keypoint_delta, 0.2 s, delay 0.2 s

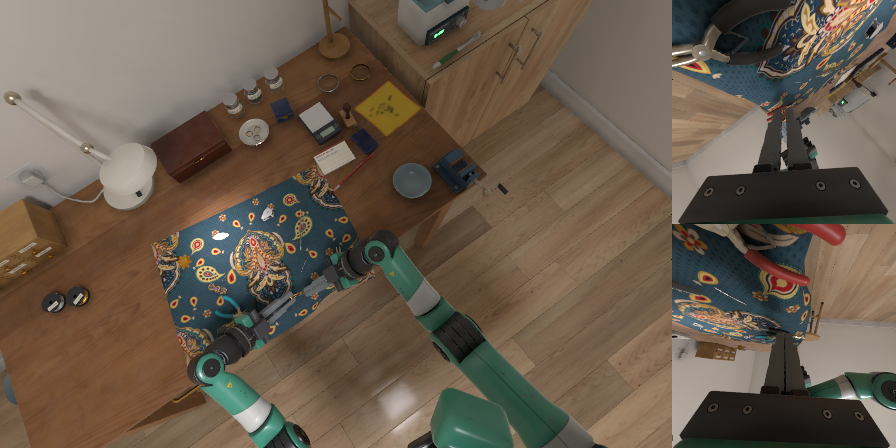R -153 893 119, -73 62 -28, 40 5 -92, 0. L -204 888 100, 55 55 63, -37 -51 77, 6. Base. Camera 1697, -9 95 31, 100 10 0

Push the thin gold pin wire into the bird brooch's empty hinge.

R504502502499498500499499500 L501501501502502495498498502 B500500500
